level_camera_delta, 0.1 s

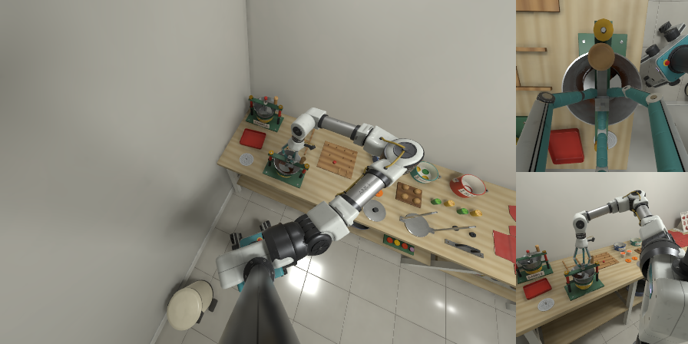R 187 889 474, 0 100 0, -80 0 -60, 22, tips 0 -14 200, 13 7 200, -19 11 200. Camera 1892, 0 92 40, 100 0 0

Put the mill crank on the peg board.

R501500500500500500485t500512496i486494494m519488492
